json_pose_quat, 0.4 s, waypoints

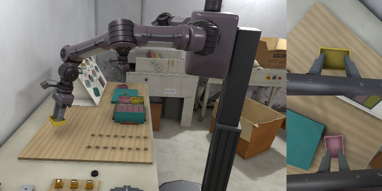R 572 -323 72, 0 0 -100, 69 -72 0, 15. L 638 343 99, 19 23 -96, 78 -63 1, 46. Base. Camera 85 1108 592, 21 -90 -38, -97 -25 6
{"right": {"position": [0.572, -0.323, 0.072], "rotation": [0.001, 0.928, 0.371, -0.001], "gripper": 0.015}, "left": {"position": [0.638, 0.343, 0.099], "rotation": [0.062, -0.891, -0.428, -0.136], "gripper": 0.046}, "base": [0.000, 0.000, 0.000]}

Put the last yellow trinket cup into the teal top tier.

{"right": {"position": [0.573, -0.324, 0.071]}, "left": {"position": [0.579, 0.245, 0.123], "rotation": [0.085, -0.812, -0.564, -0.124], "gripper": 0.049}}
